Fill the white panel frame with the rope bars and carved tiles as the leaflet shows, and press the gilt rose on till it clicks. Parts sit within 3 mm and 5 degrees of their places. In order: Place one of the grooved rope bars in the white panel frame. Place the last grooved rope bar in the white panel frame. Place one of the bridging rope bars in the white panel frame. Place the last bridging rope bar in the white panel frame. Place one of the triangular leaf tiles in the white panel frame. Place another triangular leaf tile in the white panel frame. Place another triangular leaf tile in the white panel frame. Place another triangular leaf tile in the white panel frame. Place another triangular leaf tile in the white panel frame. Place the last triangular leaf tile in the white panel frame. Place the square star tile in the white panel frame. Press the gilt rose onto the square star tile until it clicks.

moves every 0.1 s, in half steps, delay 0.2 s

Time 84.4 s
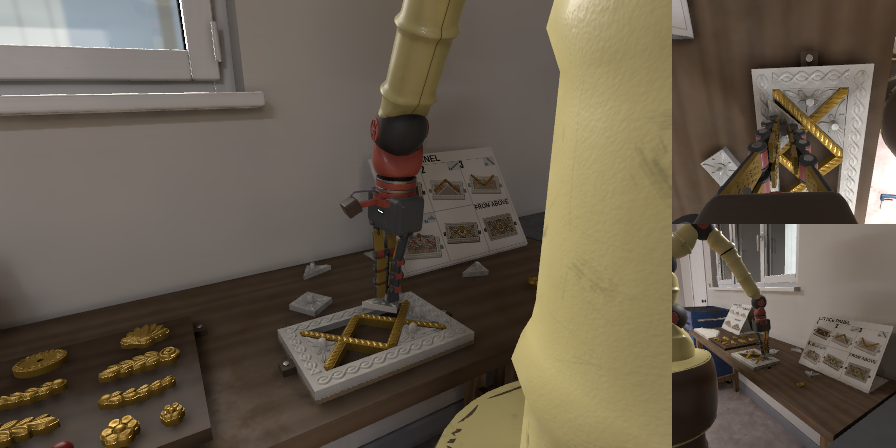C516 R519574396495599509543510410011e541423327

hold
R502500498502502498500
R502506498502506498500
R500508498500508498500
R502508498
R503506497
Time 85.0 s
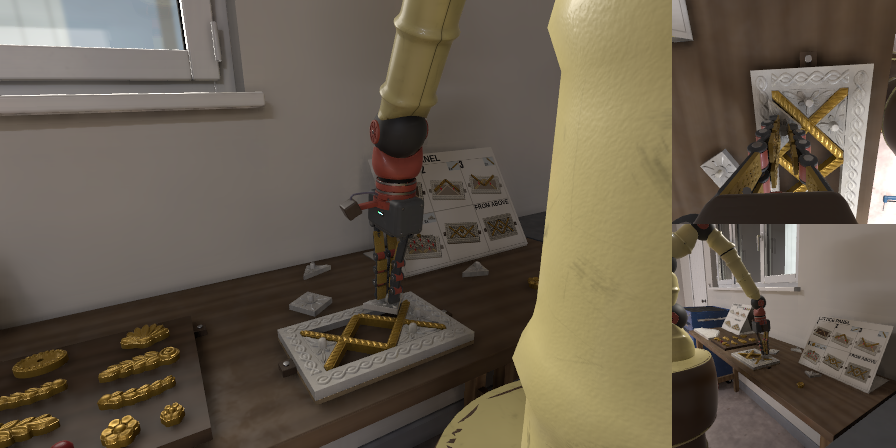C516 R520575396496599510542511410011e541423327

R506504493
R506502493498500498500
R505502497493500496500
R502506498487500493500
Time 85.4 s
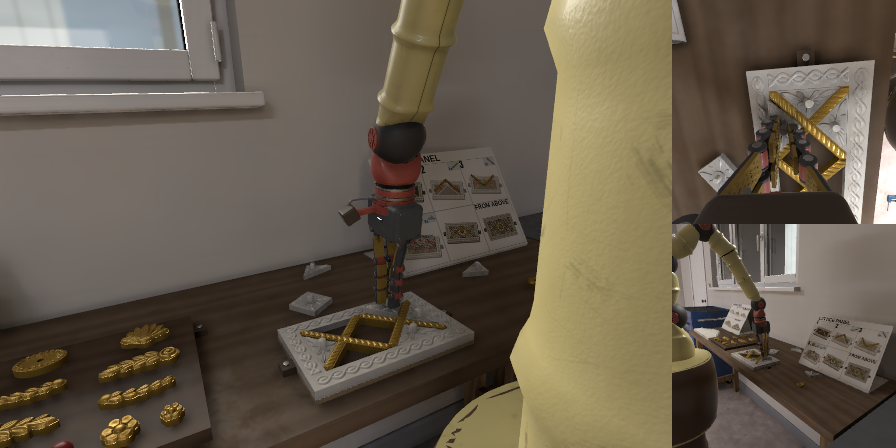C516 R520577396497599510540510409011e540424328

R502512500489500494500
R502514502493500496500
R502512500494500499500
R502506500
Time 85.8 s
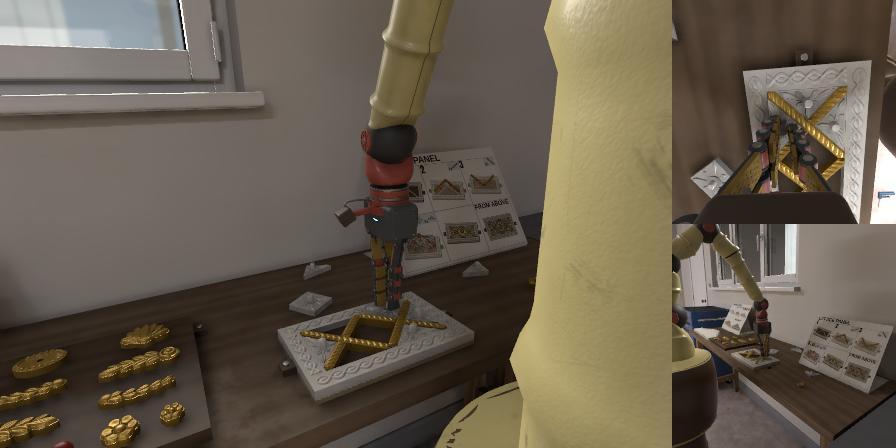C516 R519579396502600503540502408010e538426334

hold
R504502499500500500500
hold
hold
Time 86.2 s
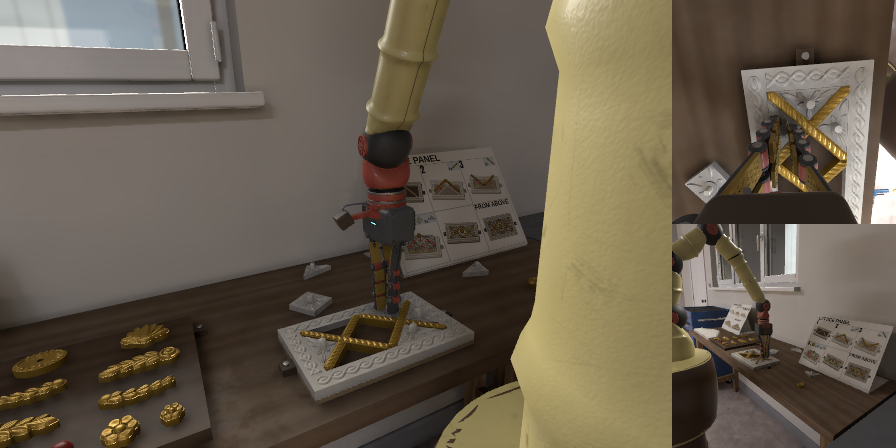C516 R519580396502600501540500408010e537427335

R502498498
hold
hold
hold
R502496498
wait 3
R502498498500500500518
hold
hold
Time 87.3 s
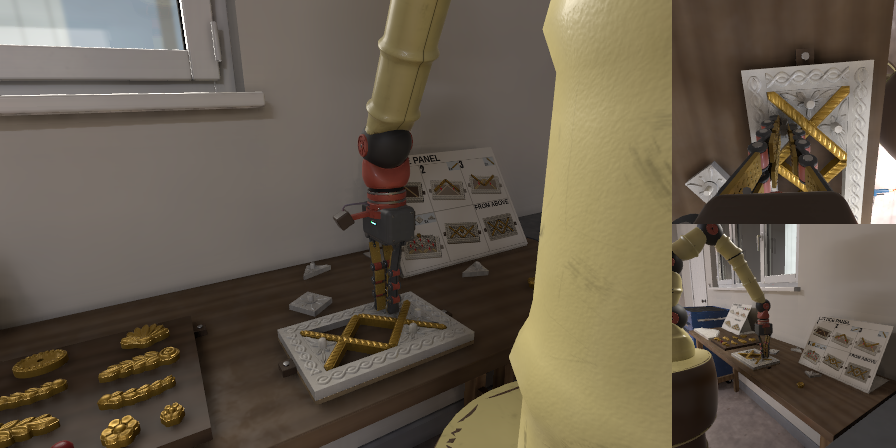C516 R519580396502600501540500408010e537427335

hold
hold
hold
hold
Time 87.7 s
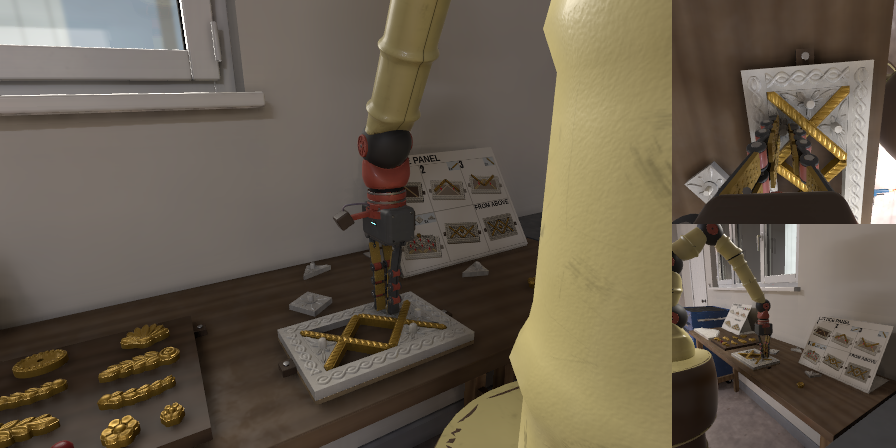C516 R519580396502600501540500408015e537427335

hold
R502494498
R502482498
R507470504
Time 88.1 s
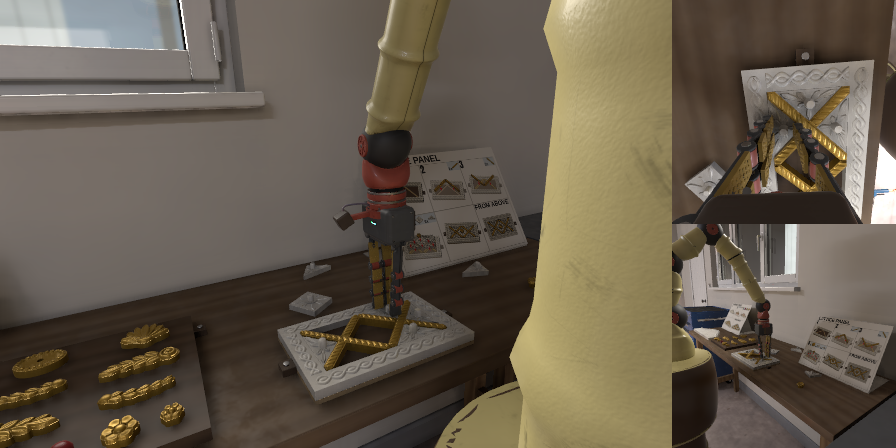C516 R519580396502600501540500408028e537427335

R526464520500496500500
R547466537500492502500
R566476555500488502500
R578488564500484502500
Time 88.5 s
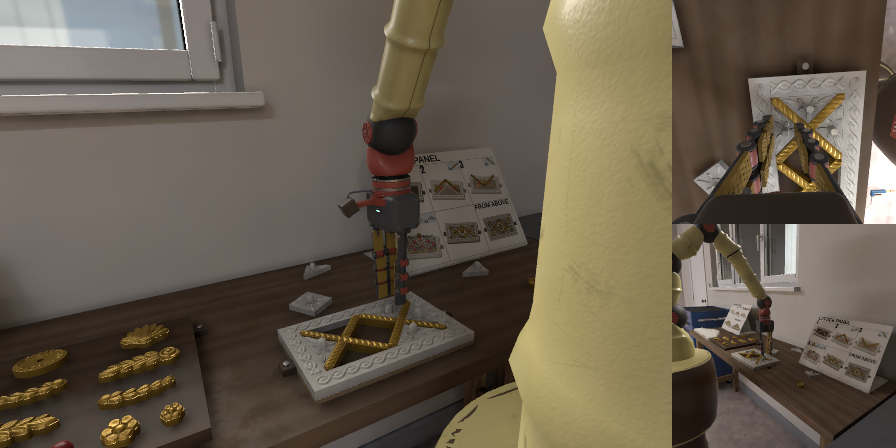C516 R524573401501600501543500410028e541424333

R581496569500482502500
R582496567500480500500
R582496567500480498500
R582496567500480498500
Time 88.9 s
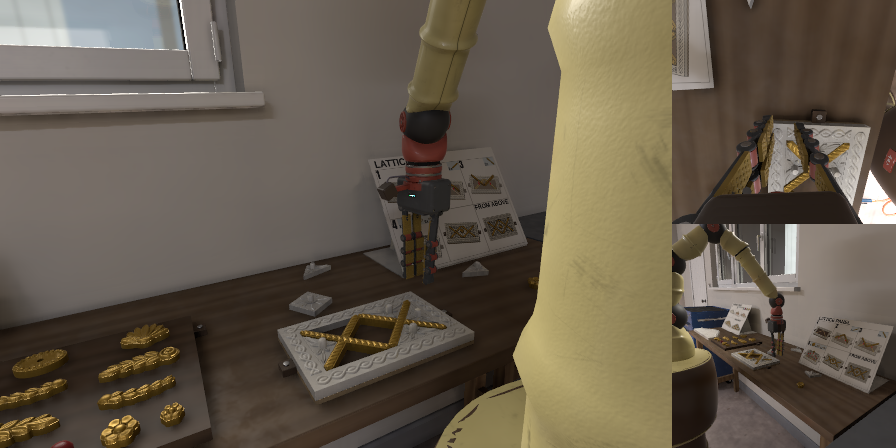C516 R541572415499600500554500416028e547427342

R582498567502482498500
R580498566502482498500
R580498566502480498500
R579498568503480497500
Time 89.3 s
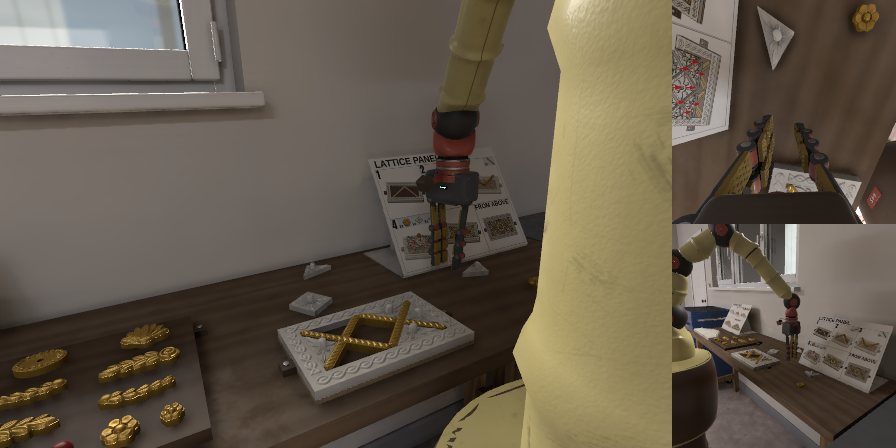C516 R558572430499600500565500424028e555432352

R578504564501482496500
R569510558500484498500
R548518541502490498500
R528520522502496498500
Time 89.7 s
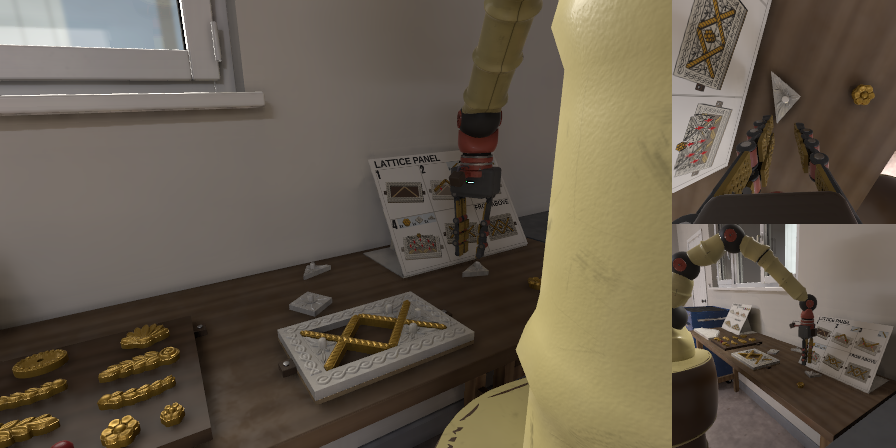C516 R573573443499600499574500433028e561438359

R508510508
R500500500
hold
hold
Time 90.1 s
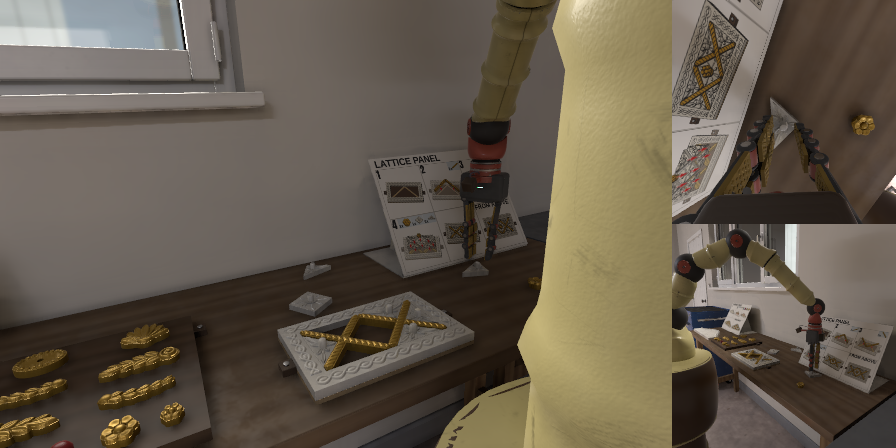C516 R579577448500600500576500435028e565443365

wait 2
R497496495
hold
R497494497
hold
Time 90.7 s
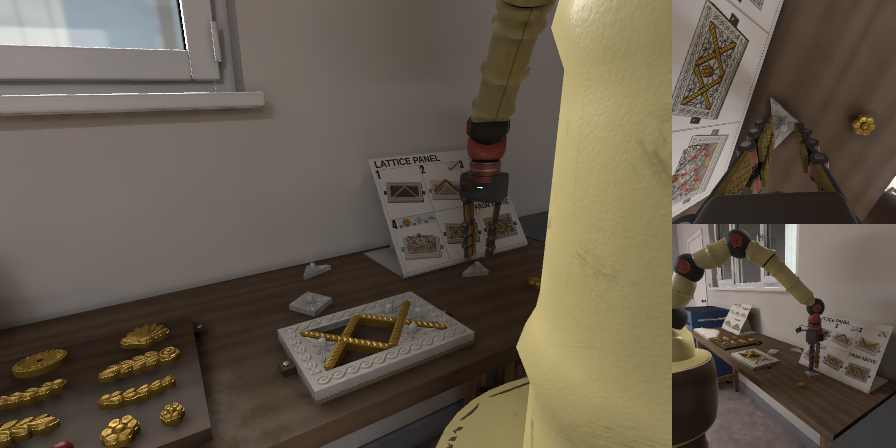C516 R578577447500600500576500435028e564443365

hold
R500498498
R500508498
R499518496
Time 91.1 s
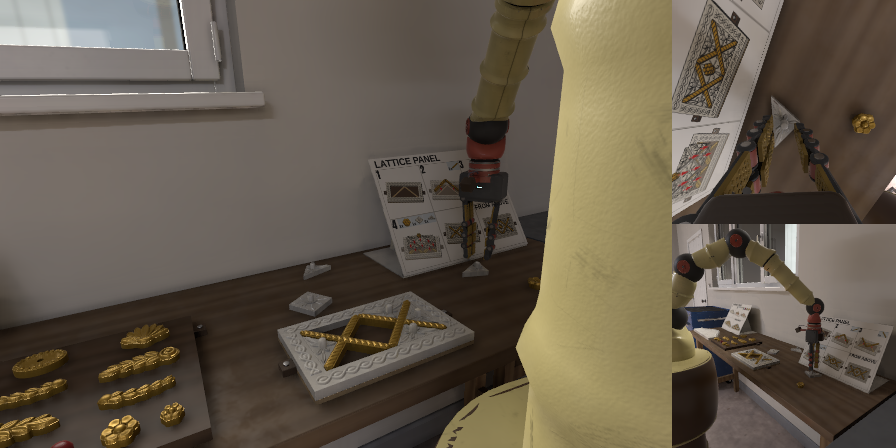C516 R578577447500600500576500435028e564443365

R499522496
R498520498
R498512498
hold
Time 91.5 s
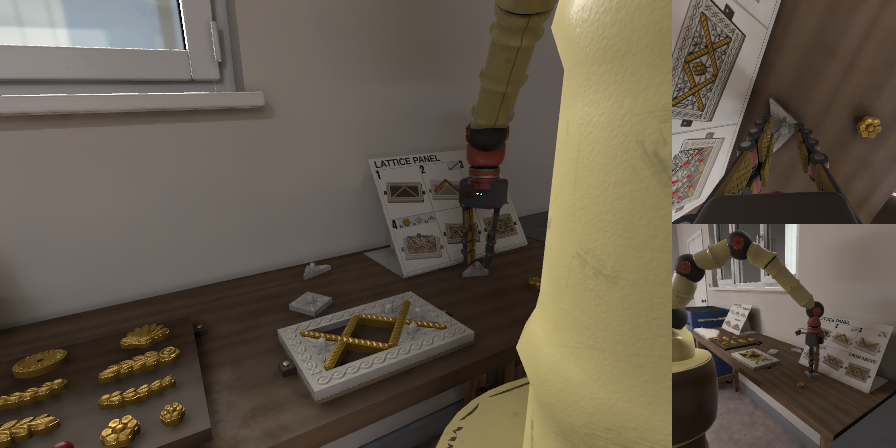C516 R578582447500600500576500435028e565445367

hold
hold
R498496498500500500472
hold
hold
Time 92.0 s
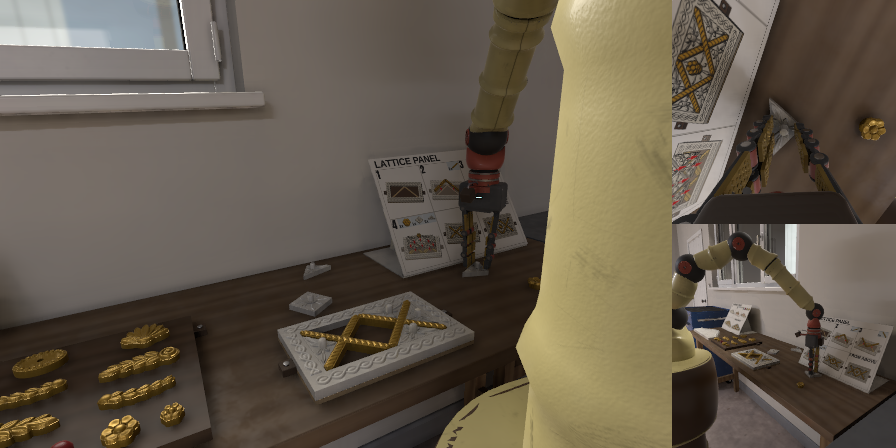C516 R578582447500600500576500435028e565445367

hold
hold
hold
hold
hold
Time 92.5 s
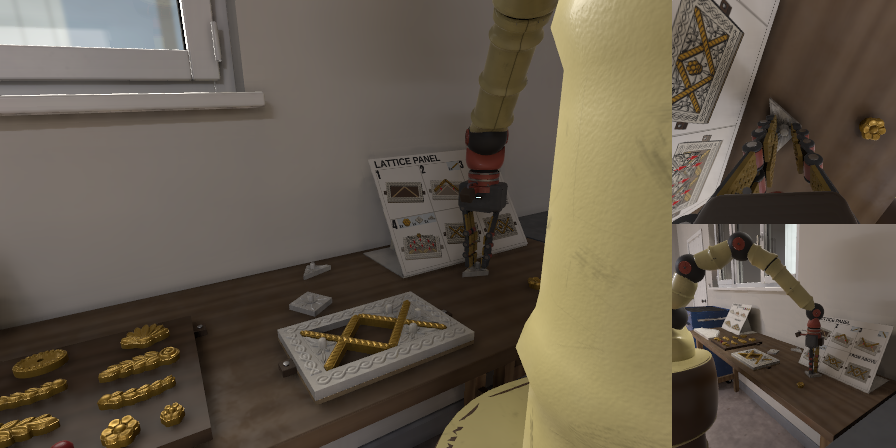C516 R578582447500600500576500435015e565445367

hold
hold
R500494498
R498478498
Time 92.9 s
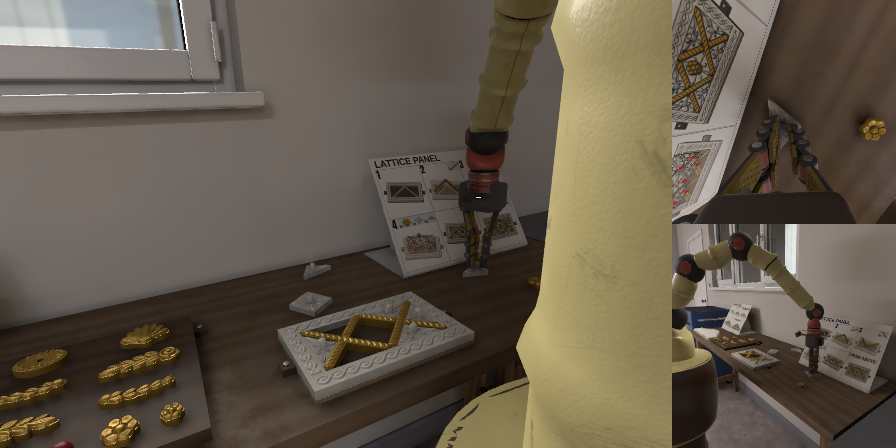C516 R578582447500600500576500435010e565445367

R495456495
R480438481500502500500
R458436466500504500500
R435450451500508500500
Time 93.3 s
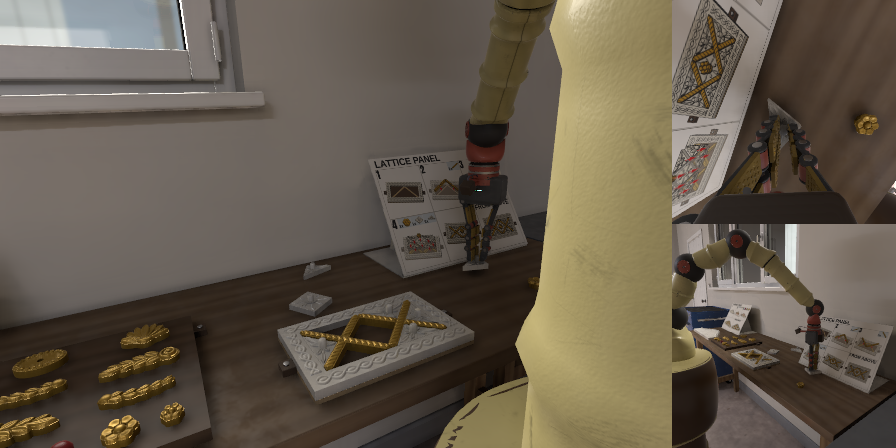C516 R578577447500600500576500435010e564443365

R418472437498512500500
R412488432498514500500
R411496431500514502500
R411498431500514502500
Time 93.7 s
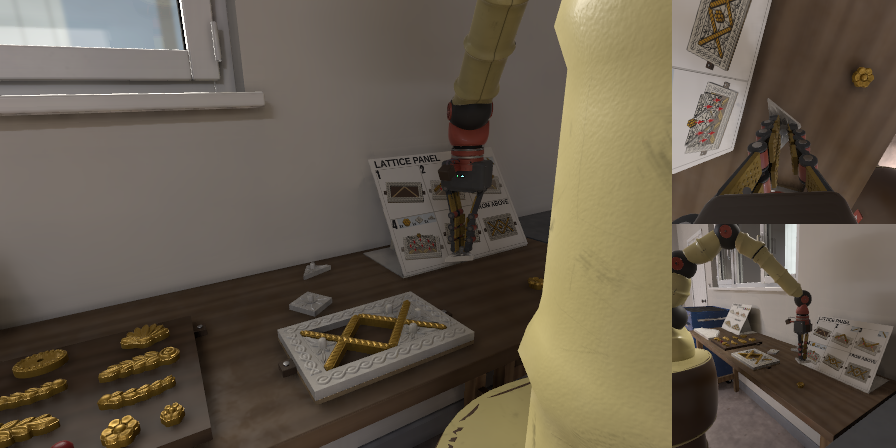C516 R561568434501600501570500429010e555432352

R411498431498514502500
R411496431498514502500
R411498431500514502500
R411498429500512502500
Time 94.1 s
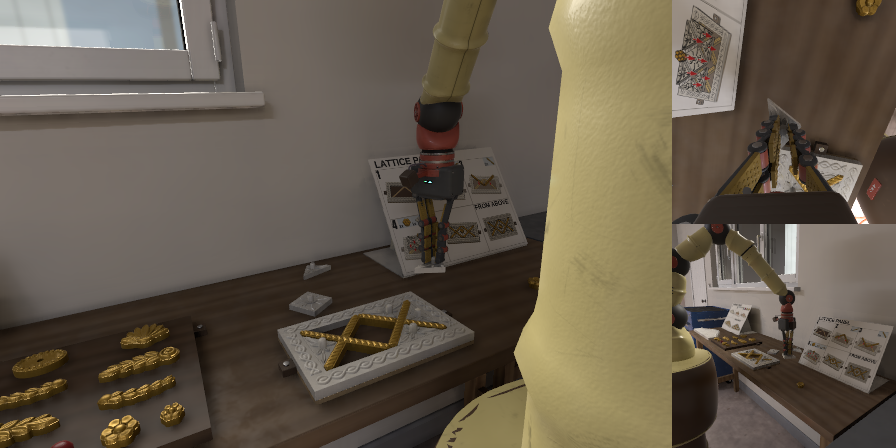C516 R544568421501600500563500423010e549428345

R411498429500512502500
R411498431499514504500
R412498434501514504500
R412498434505514507500
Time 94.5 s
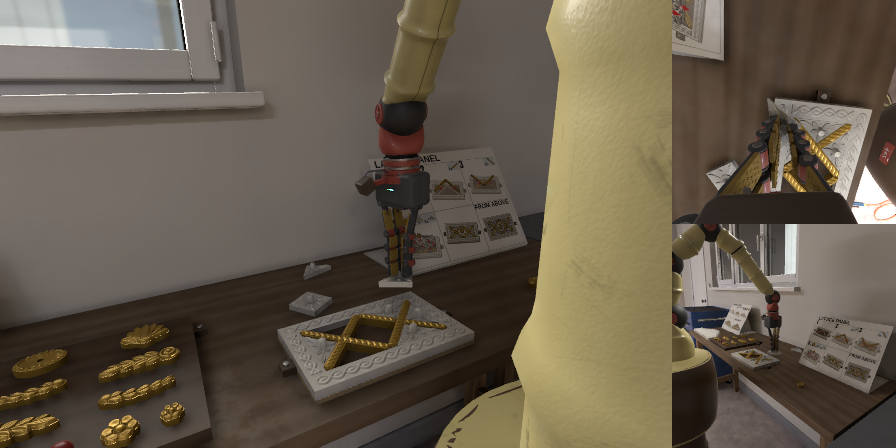C516 R525568407501600501556500417010e542424335

R412500432507514508500
R414504432507512508500
R419512437507510508500
R442522457505506505500
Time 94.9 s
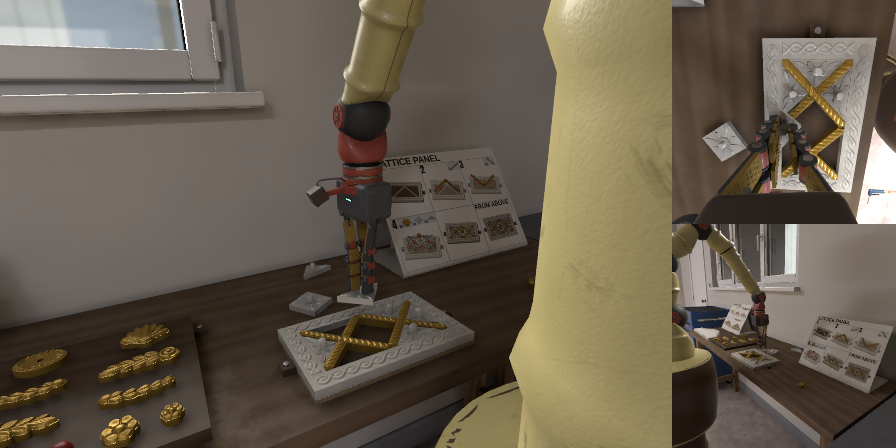C516 R506569392499600505547505412010e537422325

R466524476503504505500
R488516489501502504500
hold
R502496498
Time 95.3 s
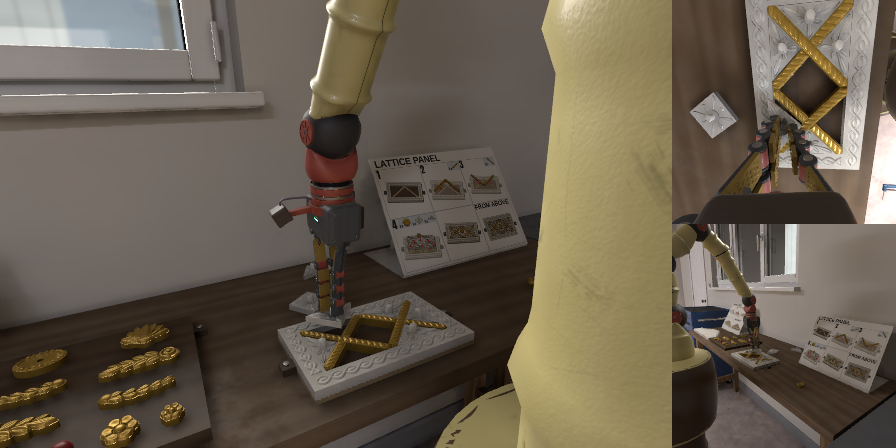C516 R494574384496599509542510410010e532423322

hold
hold
hold
R504498501
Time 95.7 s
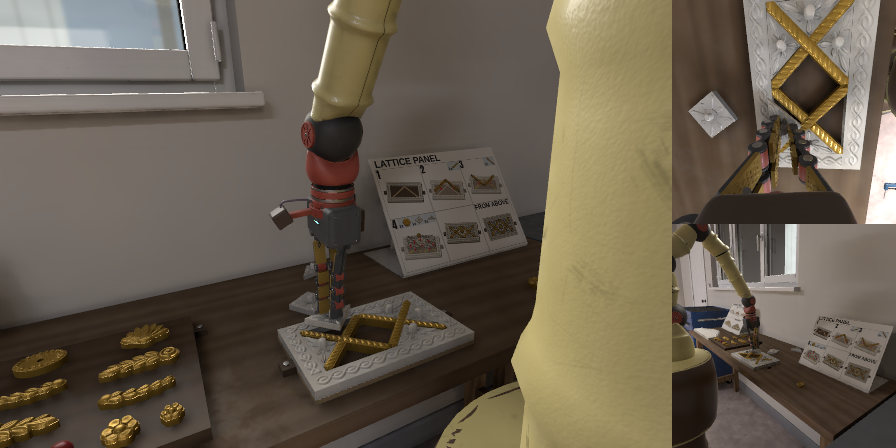C516 R494574384496599510542511410010e532422322

hold
R504498501
hold
hold
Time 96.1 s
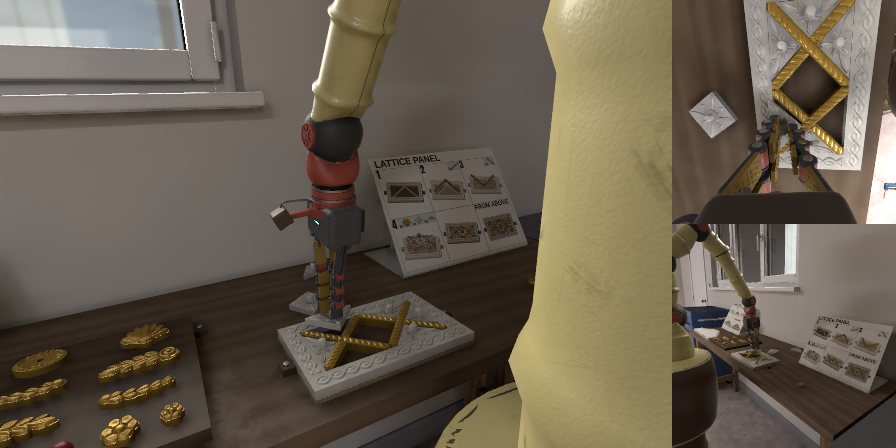C516 R494574385496599510542510410010e532423322

hold
R503496497500504500500
R501496496500508498500
R501502496500508498500
R502506498
R502510498
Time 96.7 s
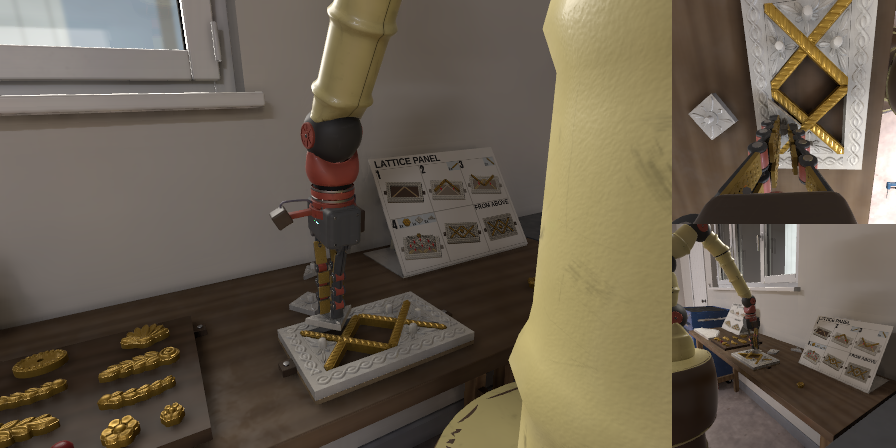C516 R494574384497599510539510409010e531423322

R502508498
R503504495
R506500493
R503500495496500499500
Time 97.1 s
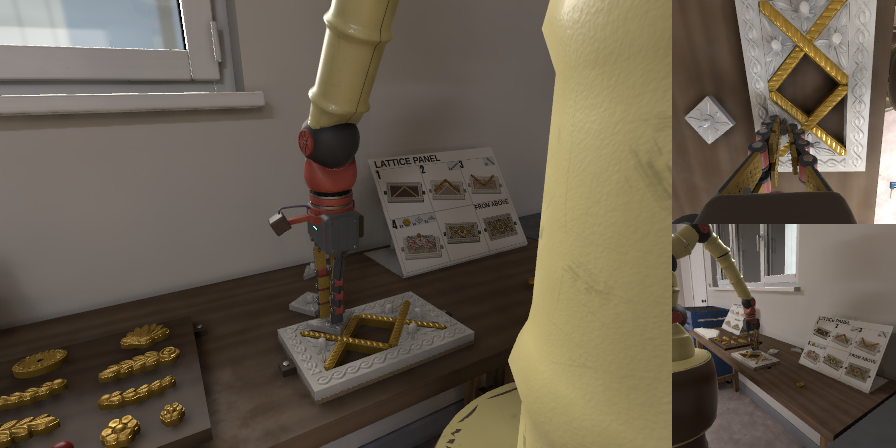C516 R494576384497599510538510408010e531424323

R502504498491500496500
R502508502489500495500
R502512502489500495500
R502512502493500496500
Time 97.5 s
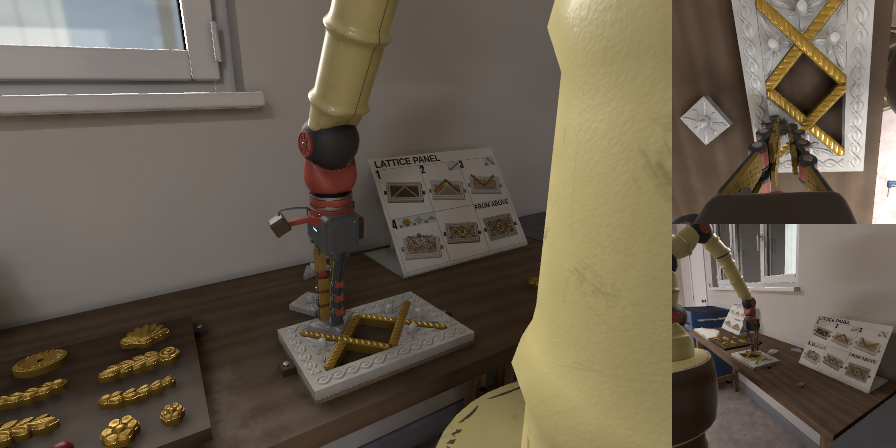C516 R495577384498600507538507408010e530424325

R502508502497500497500
R502504500
hold
hold
